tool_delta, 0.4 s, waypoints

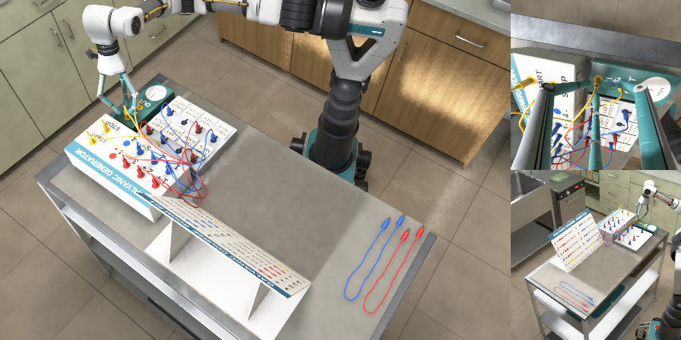R -397 1055 917, 1 98 -19, 84 9 54, 23, tips 0 -18 200, 15 9 200, -16 9 200. Base. Camera 1157, 1 84 55, 100 -1 0

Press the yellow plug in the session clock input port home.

R500500499497505498499t500500500i500500500m500500500 B500500500
